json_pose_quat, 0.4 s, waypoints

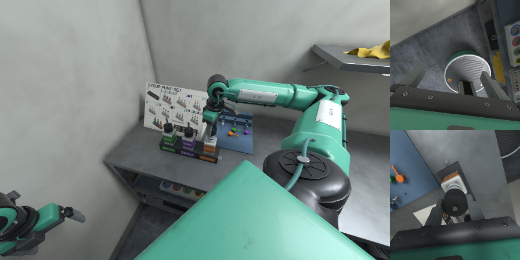R 404 -391 209, 0 1 -100, -29 96 1, 46. L 436 232 119, 0 0 -100, 0 -100 0, 110. Base. Head -40 44. Camera 117 -53 632, 55 -46 -70, -64 -77 0
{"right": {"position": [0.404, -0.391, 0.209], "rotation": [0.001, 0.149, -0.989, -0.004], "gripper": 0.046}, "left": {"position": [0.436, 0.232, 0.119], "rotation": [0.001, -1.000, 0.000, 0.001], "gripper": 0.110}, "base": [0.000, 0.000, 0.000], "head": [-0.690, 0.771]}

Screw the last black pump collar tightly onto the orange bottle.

{"right": {"position": [0.403, -0.391, 0.204], "rotation": [0.001, 0.148, -0.989, -0.004], "gripper": 0.038}, "left": {"rotation": [0.001, -1.000, 0.000, 0.000]}, "base": [0.001, 0.000, 0.001]}
